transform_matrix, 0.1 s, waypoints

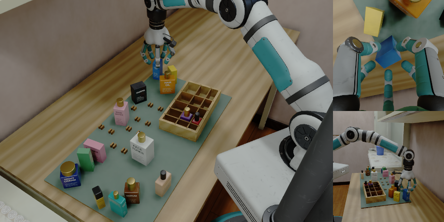R 743 127 856, 0 0 -100, 65 76 0, 56, tips 0 -36 147, 34 -11 147, 21 29 146, -21 29 147, -34 -11 146. Base. Camera -215 538 1545, 66 -31 -69, -42 -91 1
matrix: -0.762 0.648 -0.003 0.743 0.648 0.762 -0.002 0.127 0.001 -0.003 -1.000 0.856; gripper: 0.056; thumb: 0.000 -0.036 0.147; index: 0.034 -0.011 0.147; middle: 0.021 0.029 0.146; ring: -0.021 0.029 0.147; little: -0.034 -0.011 0.146
base: 0.000 0.000 0.000

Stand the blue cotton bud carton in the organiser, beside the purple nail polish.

matrix: -0.768 0.640 0.001 0.743 0.640 0.768 -0.001 0.127 -0.001 0.000 -1.000 0.846; gripper: 0.047; thumb: 0.000 -0.031 0.147; index: 0.030 -0.010 0.147; middle: 0.019 0.026 0.146; ring: -0.018 0.025 0.147; little: -0.031 -0.010 0.146
